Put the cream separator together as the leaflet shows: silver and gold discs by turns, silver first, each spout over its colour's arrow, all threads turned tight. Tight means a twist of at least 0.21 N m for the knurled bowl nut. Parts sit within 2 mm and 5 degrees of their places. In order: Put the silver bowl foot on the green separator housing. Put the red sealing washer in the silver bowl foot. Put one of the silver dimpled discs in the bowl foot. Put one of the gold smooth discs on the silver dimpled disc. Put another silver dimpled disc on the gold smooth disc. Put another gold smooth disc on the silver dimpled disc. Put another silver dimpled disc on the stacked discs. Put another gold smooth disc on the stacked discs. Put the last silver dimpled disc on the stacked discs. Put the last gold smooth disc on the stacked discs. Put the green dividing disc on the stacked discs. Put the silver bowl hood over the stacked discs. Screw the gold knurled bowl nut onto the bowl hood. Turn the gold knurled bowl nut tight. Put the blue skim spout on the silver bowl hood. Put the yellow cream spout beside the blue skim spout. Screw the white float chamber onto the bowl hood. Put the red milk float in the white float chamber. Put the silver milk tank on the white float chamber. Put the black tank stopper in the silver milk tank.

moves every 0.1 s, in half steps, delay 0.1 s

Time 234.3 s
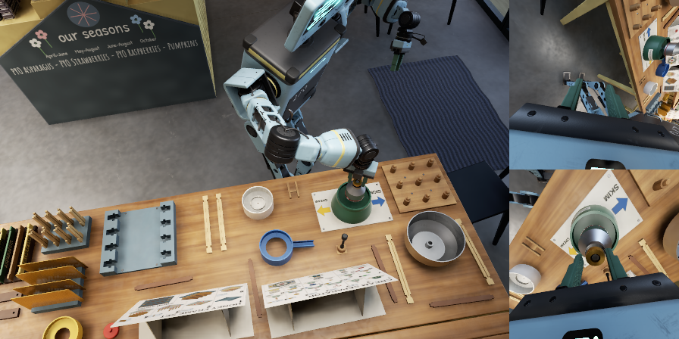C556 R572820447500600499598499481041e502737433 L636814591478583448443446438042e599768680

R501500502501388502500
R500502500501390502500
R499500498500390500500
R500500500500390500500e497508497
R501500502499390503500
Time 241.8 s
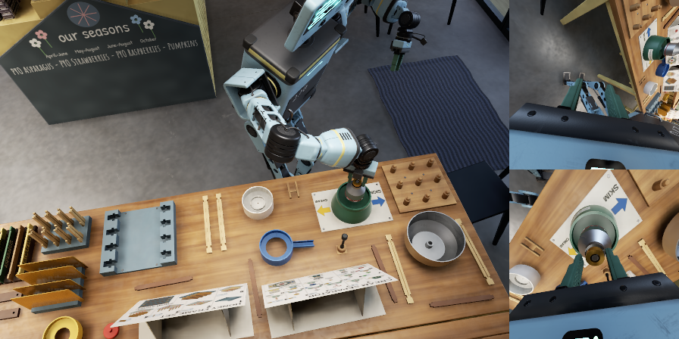C556 R572820447500600498596499471041e503735434 L636814591478583448443446438042e599768680

R500500500501388502500
R500500500501388502500
R500500500500390500500e497508497
R500500500500390500500
R500500500500390500500
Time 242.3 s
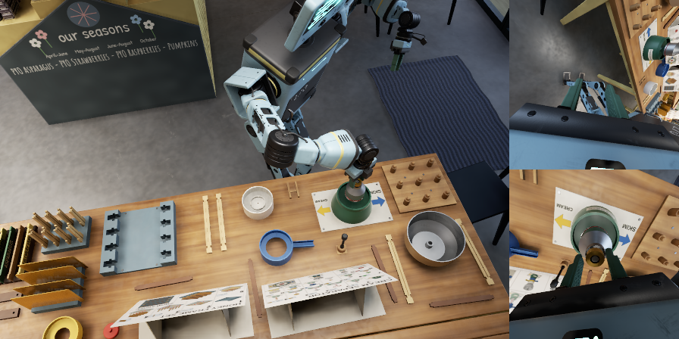C556 R572820447500600499573501568041e501740432 L636814591478582448443446438042e599768680

R500502500499390503500
R500500500499388503500e499506498
R501500502501388502500
R503500501500390500500
R500500500500390500500
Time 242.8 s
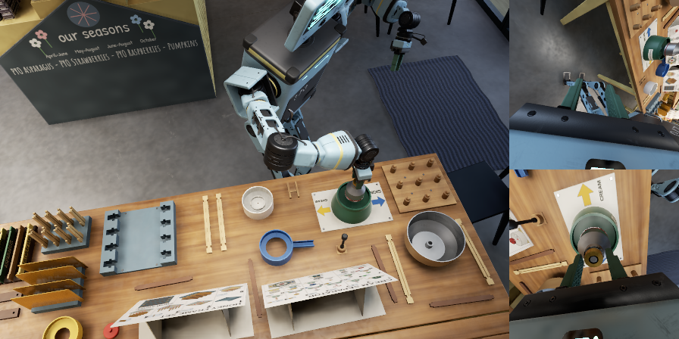C556 R573820448500600499468502595041e501743431 L636814591478583448443446438042e599768680

R497500499499390503500e499506498
R500500500499388503500
R501500502501388502500
R500500500501390502500e497504499
R499500498501390502500
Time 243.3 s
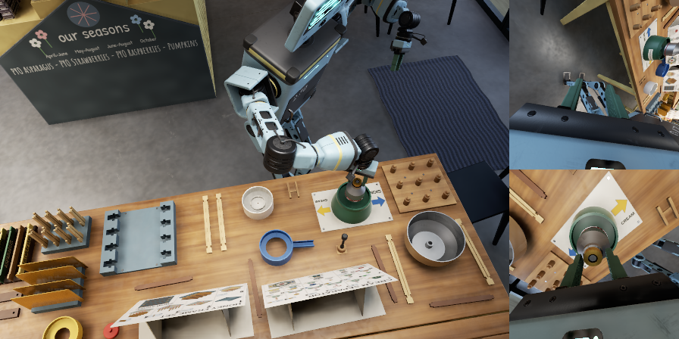C556 R572820448500600499402500520041e500745430 L636814591478582448443446438042e599768680

R500500500501390502500
R500502500501390502500
R502500499500390500500e500502500
R500500500498388501500
R500500500498388501500
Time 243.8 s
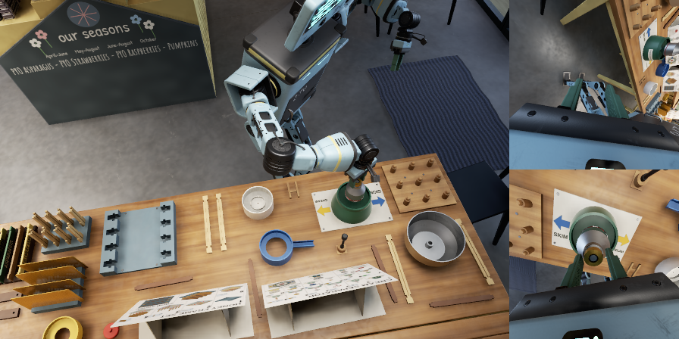C556 R572820447500600498434499425041e500747430 L636814591478582448443446438042e599768680

R500502500501390502500
R500500500501398502500e500500500
R500500500498436501500
R500500500498476501500
hold
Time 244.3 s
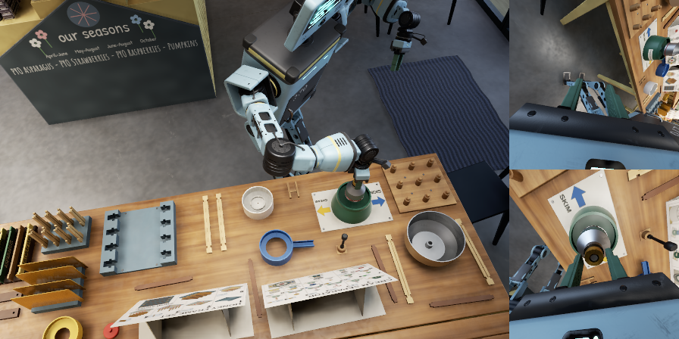C556 R572820447500600498498498400041e499748430 L636814591478583448443446438042e599768680

R500500500500500500485
hold
hold
hold
R500500500500508500500
R500500500500548500500
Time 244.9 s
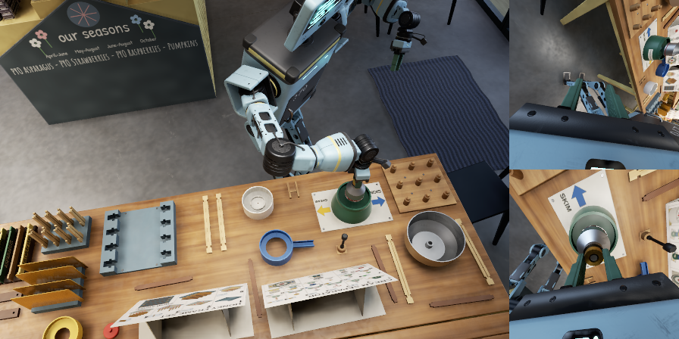C556 R572820447500600498498498400031e499748430 L636814591478583448443446438042e599768680

R500500500501588497500
R500500500501606497500
R500500500499610498500e501488502
R500500500500610500500
R500500500501612497500
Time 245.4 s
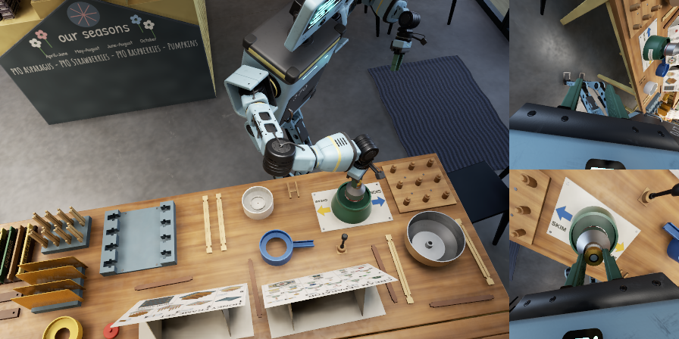C556 R572820448500600498430499429031e500747430 L636814591478583448443446438042e599768680

R500500500501612497500
R499500498499610498500e501490502
R499500498499610498500
R499500498499612498500
R497500499501612497500e499486503
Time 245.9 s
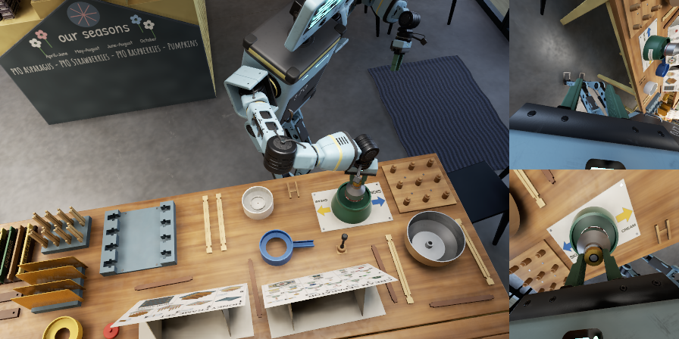C556 R573820448500600498403500524031e500746430 L636814591478583448444446438042e599768680

R497500499499610498500
R497500499499610498500
R498500501499612498500
R498500501500612500500e503490503
R498500501500610500500
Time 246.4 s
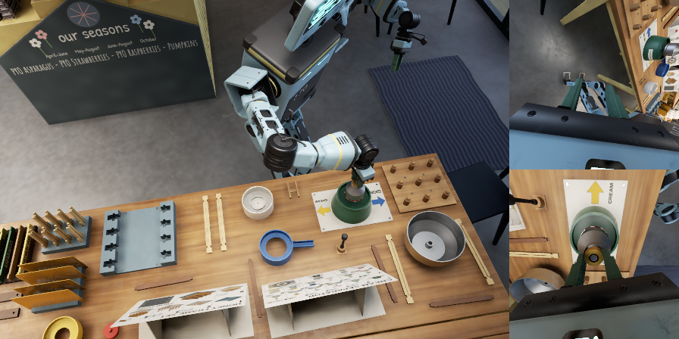C556 R573820448501600499473501596031e500744431 L636814591478583448443446438042e599768680

R498500501499610498500
R498500501499610498500e504486505
R499500498500610500500
R500500500500612500500
R498500501500612500500e504486505
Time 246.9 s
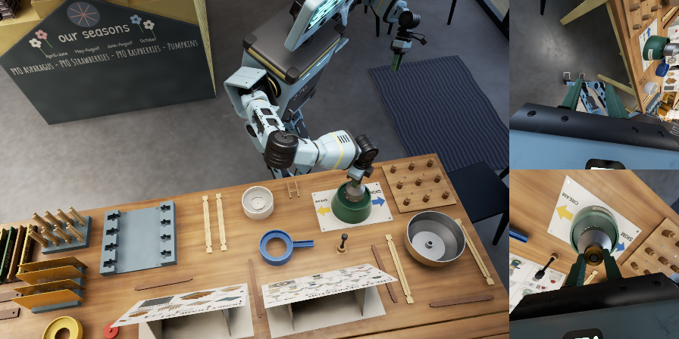C556 R573820448501600499569500572031e501741432 L636814591478583448443446438042e599768680

R498500501499610498500
R500500500500610500500
R500500500500612500500e508482508
R500500500500612500500
R500500500500608500500
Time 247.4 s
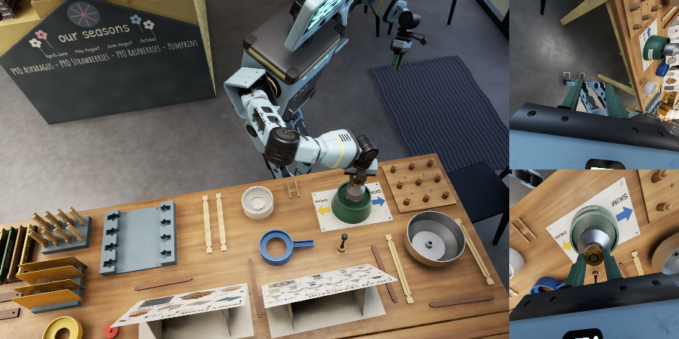C556 R572821447500600498594499466031e503736433 L636814591478583448443446438042e599768680

R500500500499592498500
R500500500499576498500
R500500500499568498500e510472513
R500498500500546500500e517464519
R499498498500520500500
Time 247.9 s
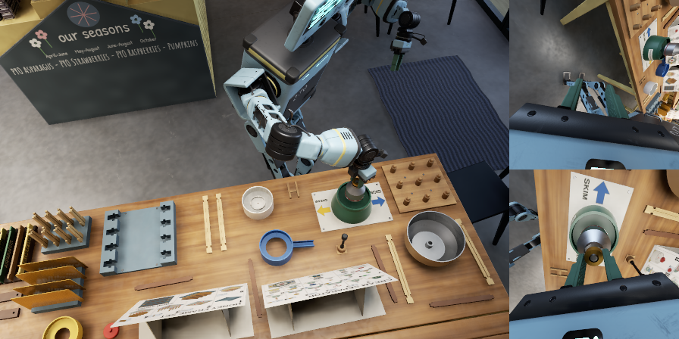C556 R572821448500600499548499412031e504733435 L636814591478583448443446438042e599768680

hold
hold
R500498500
hold
hold
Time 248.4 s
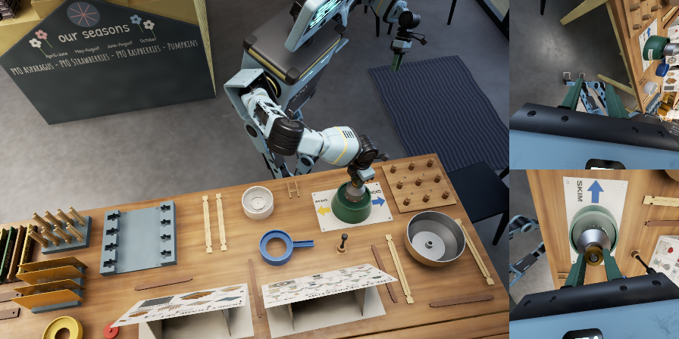C556 R572821448500600499540499408031e505730436 L636814591478583448443446438042e599768680

hold
R500496500
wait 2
R501496502500500500510
hold
R500498500
hold
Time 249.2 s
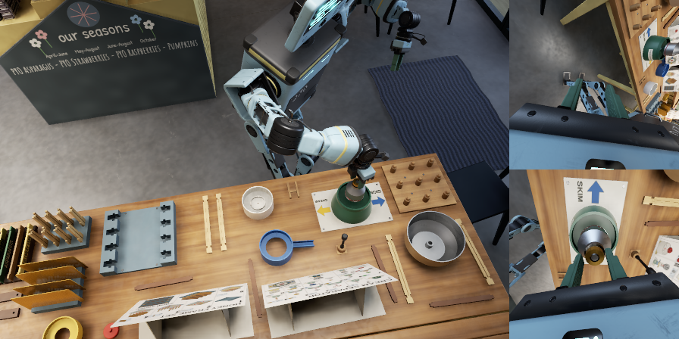C556 R572820448500600499540499408041e505730436 L636814591478583448443446438042e599768680

R500502500500486500500
R500502500500444500500
R500500500498406501500e492530486
R500500500499392503500
R500500500501390502500
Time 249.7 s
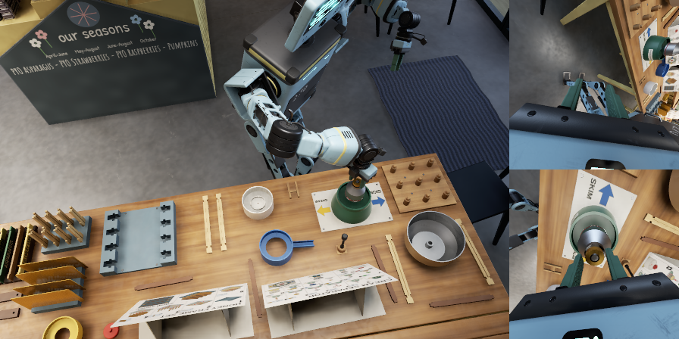C556 R573820448500600498571499430041e504733435 L636814591478582448443446438042e599768680

R500502500501388502500
R500500500498388501500
R500500500498390501500
R500500500501390502500e497508497
R500500500501390502500
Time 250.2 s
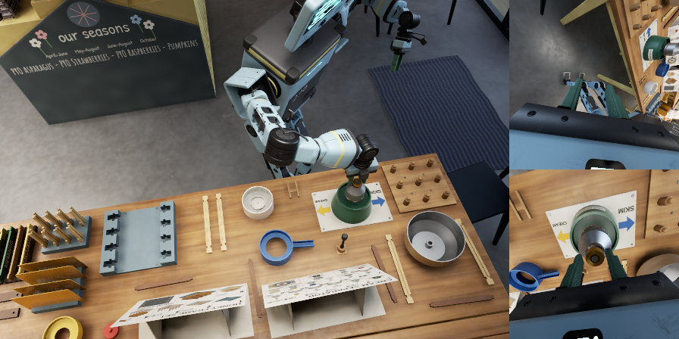C556 R572820448500600498593500536041e502739432 L636814591478583448443446438042e599768680

R500500500501388502500
R500502500501388502500
R500500500500390500500e497508497
R500500500500390500500
R500500500498390501500
